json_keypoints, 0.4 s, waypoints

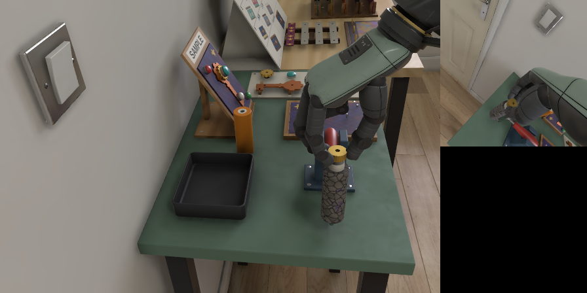R 601 57 167, 0 0 -100, 100 8 0, 17, tips 21 39 148, 30 74 149, 7 74 149, -14 50 70. Base. Camera 688 538 530, 13 -80 -58, -99 -9 -10
{"arm": {"points": [601.2, 57.4, 287.4, 582.8, 55.3, 167.5, 619.2, 58.3, 167.4], "thumb": [21.0, 38.6, 148.0], "index": [30.2, 74.2, 149.4], "middle": [7.4, 74.2, 149.0], "ring": [-13.5, 49.9, 70.4]}, "base": [0.0, 0.0, 0.000]}

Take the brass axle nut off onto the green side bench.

{"arm": {"points": [601.4, 55.5, 288.9, 585.3, 46.0, 168.8, 618.9, 65.8, 169.1], "thumb": [21.0, 37.5, 148.0], "index": [30.4, 75.2, 149.4], "middle": [7.4, 75.2, 149.1], "ring": [-13.5, 49.9, 70.8]}, "base": [-0.2, 0.0, 0.000]}
